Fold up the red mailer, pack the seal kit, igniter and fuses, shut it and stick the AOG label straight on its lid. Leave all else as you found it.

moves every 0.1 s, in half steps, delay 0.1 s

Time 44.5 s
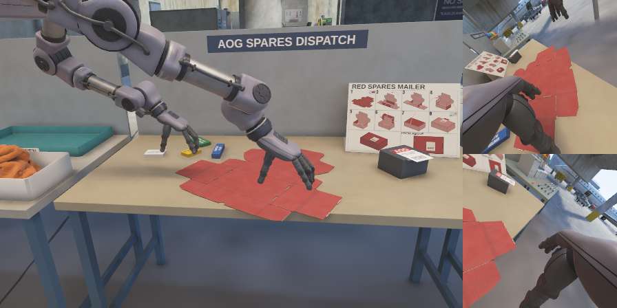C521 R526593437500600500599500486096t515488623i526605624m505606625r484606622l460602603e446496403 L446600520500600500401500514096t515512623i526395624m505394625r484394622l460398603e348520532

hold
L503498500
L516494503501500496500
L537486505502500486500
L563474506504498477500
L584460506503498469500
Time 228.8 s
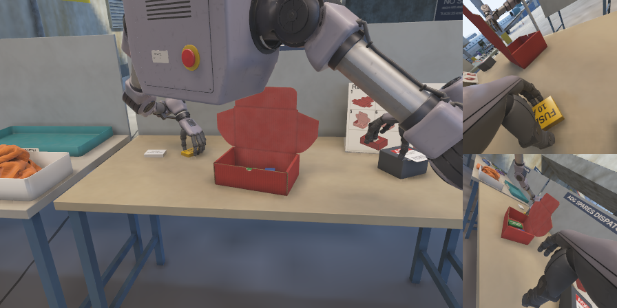C521 R600583464485597519442476577083t515498625i525596625m505596625r485596622l462593607e588551369 L446626585496600496427499568060t515492624i524415626m505418625r486417622l466424609e414557535

Lt500496500i500504500m500505500r500505500
Lt500495500i500505500m500505500r500505500l501505500
Lt500495500i500505500m500505500r500505500l501505500
Lt500495500i500505500m500505500r500505500l501505500
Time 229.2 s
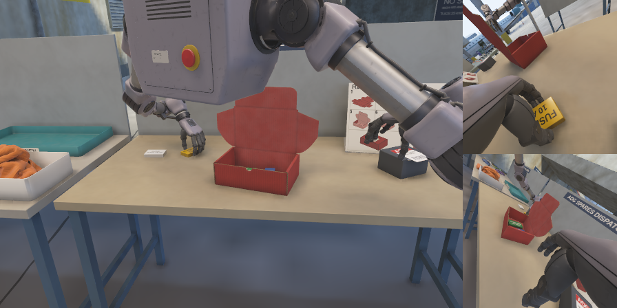C521 R600583464485597519442476577083t515498625i525596625m505596625r485596622l462593607e588551369 L446626585496600496427499568050t515487625i523421626m505423625r487423622l467430609e414557535

Lt500501500i499506500m500500499r500505500l501505500
Li499506500m500499500r500500499l501505500
Lt500498500i500501500m500501500r500501500l500499500
Lt500491499i500501499m500503500l499495500
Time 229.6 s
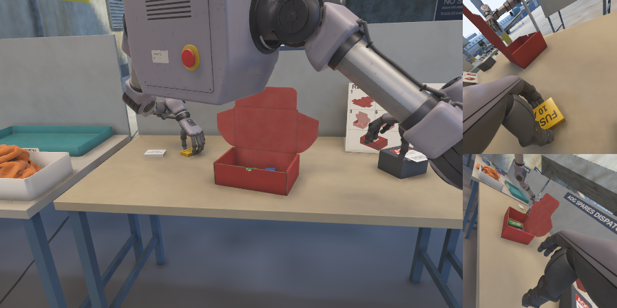C521 R600583464485597519442476577083t515498625i525596625m505596625r485596622l462593607e588551369 L446626585496600496427499568049t515489625i523426626m505424625r487426621l468436609e414557535

Lt501485498i500503499m500504499r500501500
L500502500t501484498i500506499m500504499r500502500
L500500500i499507499r500503499
L500488500i499508499m500505499
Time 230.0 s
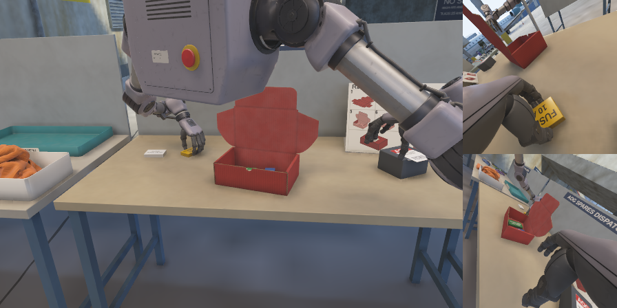C521 R600583464485597519442476577083t515498625i525596625m505596625r485596622l462593607e588551369 L446626585496600496427499568045t515485624i523425625m505425625r487426622l467431609e414557535

L501474498
L501444490
L502424473501498498500
L506434440
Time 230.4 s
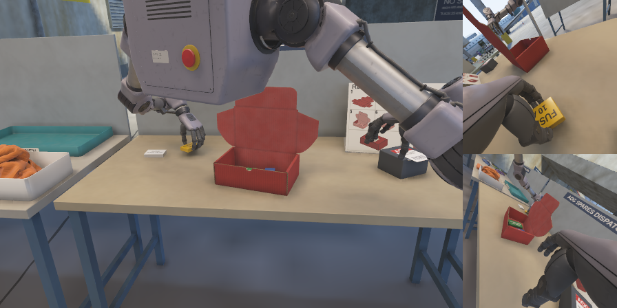C521 R600583464485597519442476577083t515498625i525596625m505596625r485596622l462593607e588551369 L447618584496600497426499568045t515485624i523425625m505426625r487426621l467431609e410556533

L514456407498496499500
L522470390497496497500
L529472391498494496500
L537472395498492496500
